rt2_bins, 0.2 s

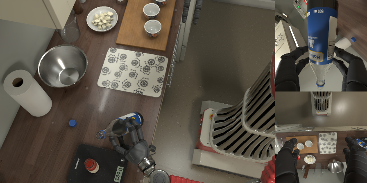R 471 -22 421, 0 0 -100, 0 100 0, 126, tips 18 -74 147, 18 74 147, -18 74 147, -18 -74 147. L 643 385 166, 76 -65 1, 45 53 -72, 56, tips 19 36 146, 18 -36 146, -18 -36 146, -18 36 146. Camera 455 667 1152, 15 -40 -90, -97 -24 -5

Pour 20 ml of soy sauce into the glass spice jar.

0 128 128 128 128 128 128 0 128 128 128 128 128 128 128 128 128 128 128 128 133 136 126 108 145 134 171 128 128 128 128 128 128 128 128 128 128 128 128
